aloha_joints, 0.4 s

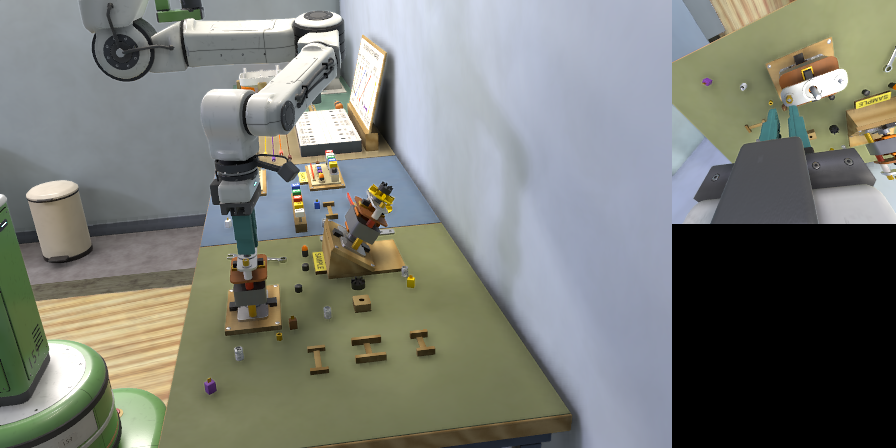R joints 0 90 102 116 -85 -79 74, 534 -315 163, 0 0 -100, 17 99 0, 16. Torso joints 440. Base. Camera 606 -1280 608, 8 91 -40, 99 -11 -6
[0.004, 1.571, 1.782, 2.018, -1.476, -1.379, 1.283, 0.17, 0.440, 0.000, 0.000, 0.000]

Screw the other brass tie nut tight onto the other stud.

[0.034, 1.520, 1.795, 1.915, -1.444, -1.377, 1.061, 0.17, 0.442, 0.000, 0.000, 0.000]
